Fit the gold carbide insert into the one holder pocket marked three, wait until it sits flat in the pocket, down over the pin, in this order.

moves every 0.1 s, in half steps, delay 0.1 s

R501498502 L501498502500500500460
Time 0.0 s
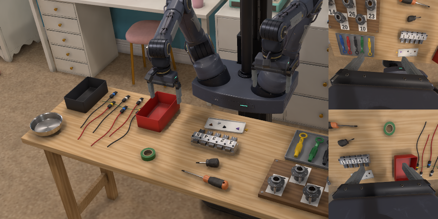C536 R474761621500600500412500547110e496691696 L572738591500600500412500547110e617687655

L497512512500508500460
L490534526500522500460
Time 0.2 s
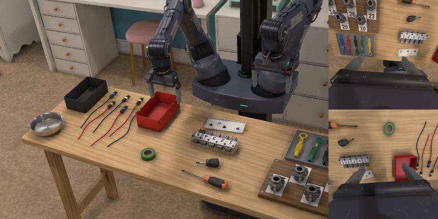C536 R474760621500600500412500547110e496691696 L572738591500600500412500548110e617687655

L483556540500532500460
L481570550500534500460
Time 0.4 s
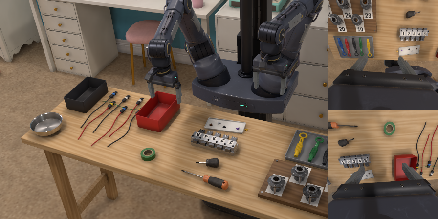C536 R474760621500600500412500547110e496691695 L571743594500600500417500556082e618686656

L478578555500532500460
L477576556500532500460
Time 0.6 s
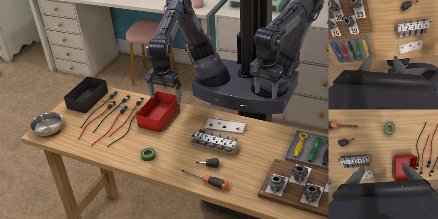C536 R474760621500600500412500547110e496691695 L568751600500600500425500567053e620686658

L477578556500532500473
L478578555500532500500
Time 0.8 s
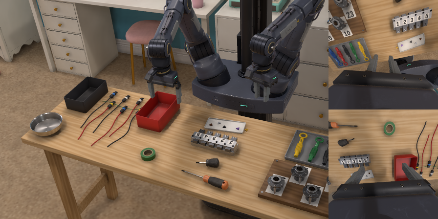C536 R474760621500600500412500547110e496691695 L566760606500600500434500575024e621686659

L478578555501534502500
L478580554501532502500
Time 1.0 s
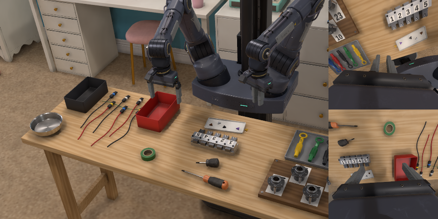C536 R474760621500600500412500547110e496691695 L564767610501600500441500581019e621686659

L479580551500532500500
L479584551500534500500
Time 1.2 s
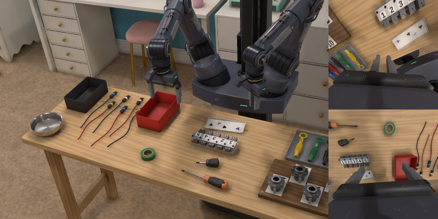C536 R474760621500600500412500547110e496691695 L561778617500600500454500589019e620686658

L482586543500532500500
L486592537500532500500
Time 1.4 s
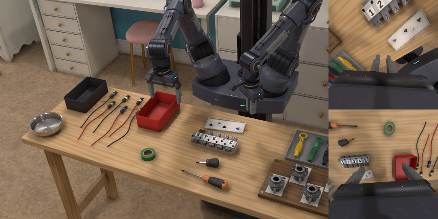C536 R474760621500600500412500547110e496691695 L559787622500600500466500594019e617686655

L491584524499532503500
L497570512499534503500
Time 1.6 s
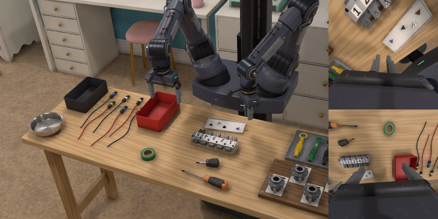C536 R474760621500600500412500547110e496691695 L557795625501600500474500597019e613688651

L500550504500524500500
L501532502500512500500
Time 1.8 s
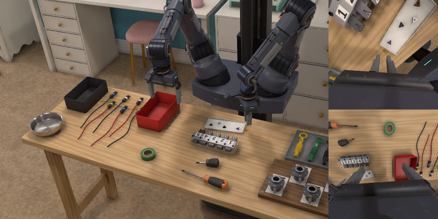C536 R474760621500600500412500547110e496691695 L557804626500600500490500599019e609689647

L501516502
hold
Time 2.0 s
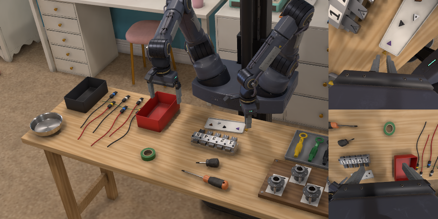C536 R474760621500600500412500547110e496691696 L557807626500600500492500600019e607691644

L501500502
hold
hold
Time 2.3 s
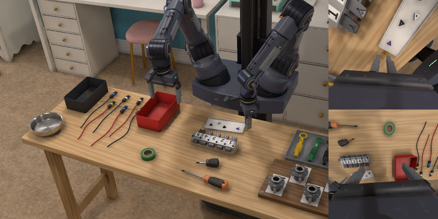C536 R474760621500600500412500547110e496691696 L557808626500600500492500600019e606691644

L501502502
L503510503
L503518503500502500500
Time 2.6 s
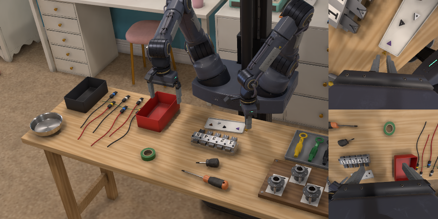C536 R474760621500600500412500547110e496691696 L557808626500600500492500600019e606691644

L503520503
L501518502500502500500
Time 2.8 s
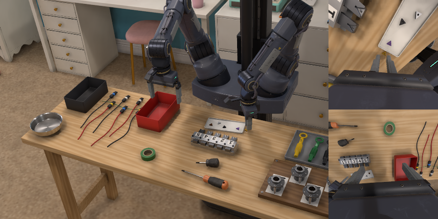C536 R474760621500600500412500547110e496691696 L557810626500600500493500600019e605691642

L499514503
hold
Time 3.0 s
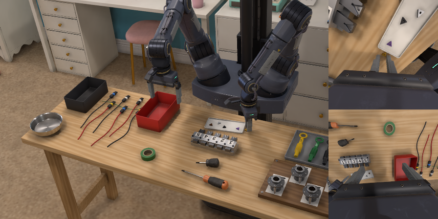C536 R474760621500600500412500547110e496691695 L557812626500600500493500600019e604692641

hold
hold
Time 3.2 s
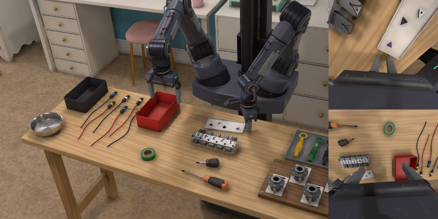C536 R474760621500600500412500547110e496691696 L557813626500600500493500600019e603693641

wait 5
L501500502500500500494
hold
hold
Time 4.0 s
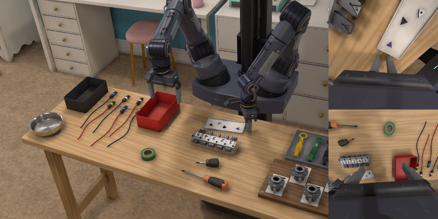C536 R474760621500600500412500547110e496691696 L557813626500600500493500600019e603693641

hold
L501498502500500500496
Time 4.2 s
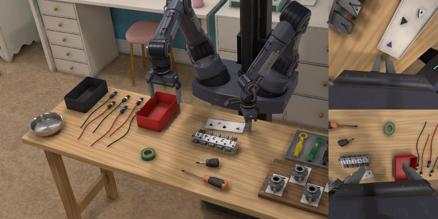C536 R474760621500600500412500547110e496691696 L557813626500600500493500600014e603693641

hold
L501498502500500500496
L501500502500500500504
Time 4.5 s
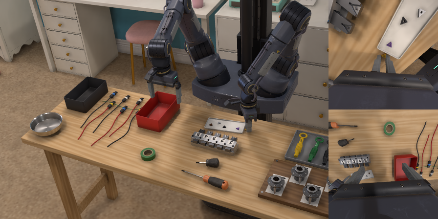C536 R474760621500600500412500547110e496691696 L557813626500600500493500600013e603693641

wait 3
L501484502
L499468503498502501500
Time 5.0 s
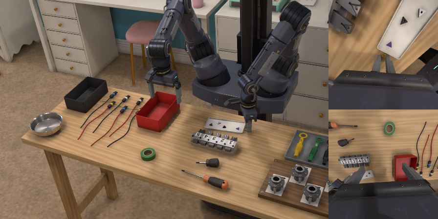C536 R474760621500600500412500547110e496691696 L557813626500600500493500600013e603693640

L498450501498510501500
L490440498500520500500
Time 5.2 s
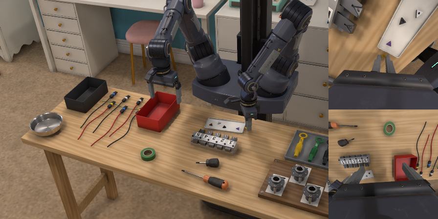C536 R474760621500600500412500547110e496691696 L557810626500600500494500600013e605691643

L466452487502524499500
L439472476500524500500
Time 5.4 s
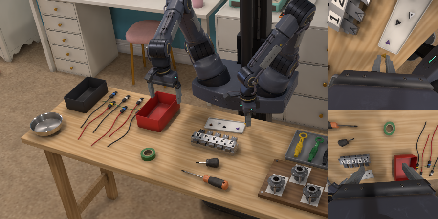C536 R474760621500600500412500547110e496691696 L556803626500600500501500600013e609690646

L424486472500524500500
L423494473500524500500
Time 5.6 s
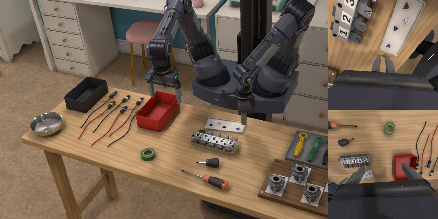C536 R474760621500600500412500547110e496691695 L552801624500600500508500600013e606691644

L424500472500524500500
L424502472498524501500
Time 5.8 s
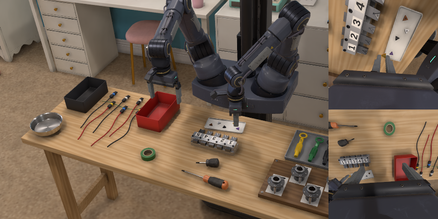C536 R474761621500600500412500547110e496691695 L542800620500600501519499598013e601693640

L435504476498524501500
L448506481498524501500
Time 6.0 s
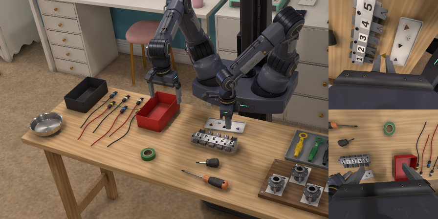C536 R474760621500600500412500547110e496691696 L533800617500600500528500596013e595696636

L469512490499526503500
L488518497501524502500
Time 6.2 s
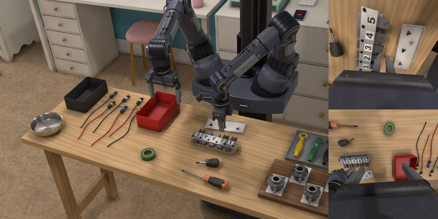C536 R474760621500600500412500547110e496691696 L529800615501600500535500594013e590699633

L497514499500514500500
L498510501
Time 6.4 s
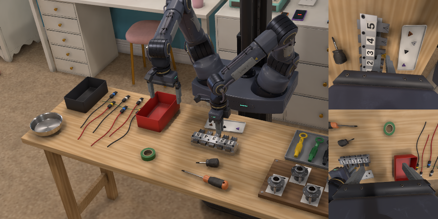C536 R474760621500600500412500547110e496691696 L526803614500600500546500589013e589701631

L501504502
hold
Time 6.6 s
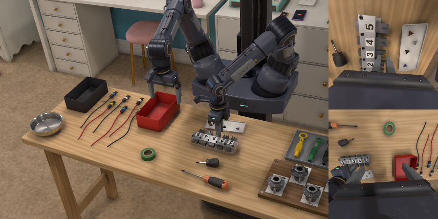C536 R474760621500600500412500547110e496691696 L525804614500600500547500588013e588702631

hold
hold
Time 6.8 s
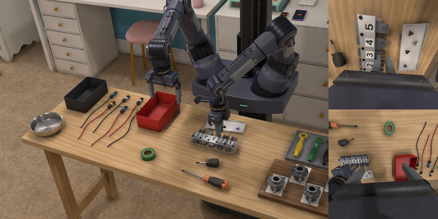C536 R474760621500600500412500547110e496691696 L525804614500600500547500588013e588701631

L501500502
L501502502
hold
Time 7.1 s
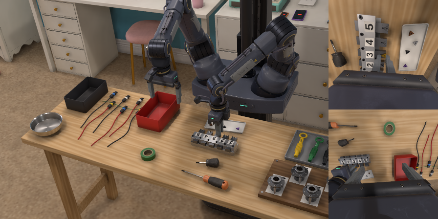C536 R474760621500600500412500547110e496691696 L525804614500600500547500588013e588702631

L503502501
L503502501
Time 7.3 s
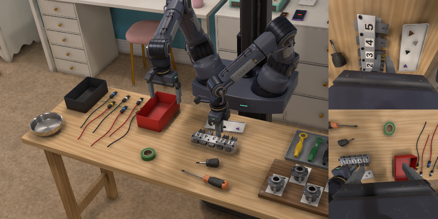C536 R474760621500600500412500547110e496691696 L525804614500600500547500588013e588702631

hold
L501500502
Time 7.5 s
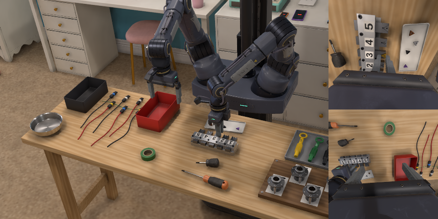C536 R474760621500600500412500547110e496691696 L526805614500600500547500588013e588702631

hold
hold
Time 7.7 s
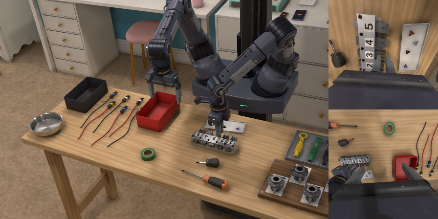C536 R474760621500600500412500547110e496691696 L526805614500600500547500588013e588702631

L501500502
L501502502500500500514
L501502502500500500508
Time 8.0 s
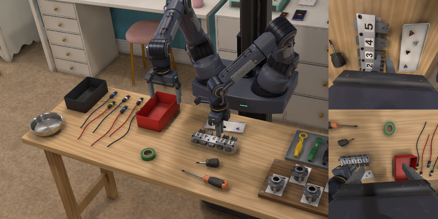C536 R474760621500600500412500547110e496691696 L526805614500600500547500588013e588702631

hold
hold
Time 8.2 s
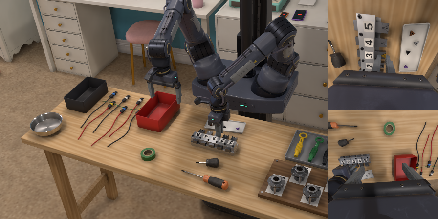C536 R474760621500600500412500547110e496691696 L526805614500600500547500588013e588702630

hold
hold
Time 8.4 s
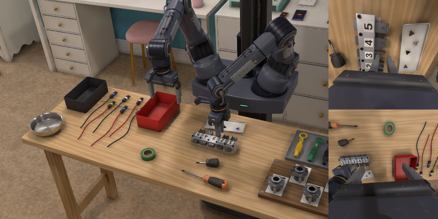C536 R474760621500600500412500547110e496691696 L526805614500600500547500588021e588702631

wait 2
L500484500
L501466502500500500519
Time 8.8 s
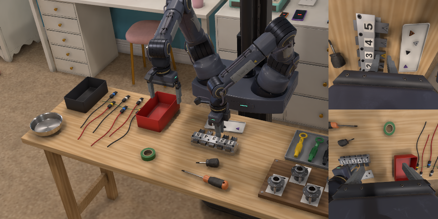C536 R474760621500600500412500547110e496691696 L526805614500600500547500588021e588702630

L502446504
L503434507
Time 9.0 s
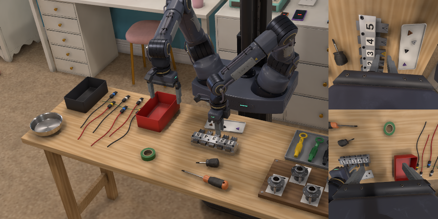C536 R474760621500600500412500547110e496691696 L526801614500600500547500588021e589701632

L506430513
L511430519
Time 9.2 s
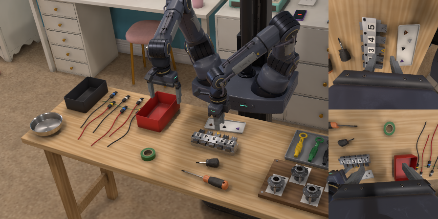C536 R474760621500600500412500547110e496691696 L526793615500600500547500588040e592698634

L512432523
L513438525
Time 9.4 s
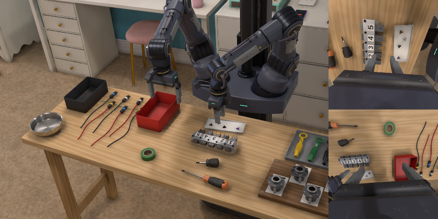C536 R474760621500600500412500547110e496691696 L527786617500600500547500588040e595696637

L509462516
hold
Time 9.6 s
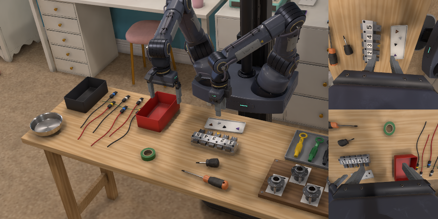C536 R474760621500600500412500547110e496691696 L528780620500600500547500588040e598693640

hold
L501500502
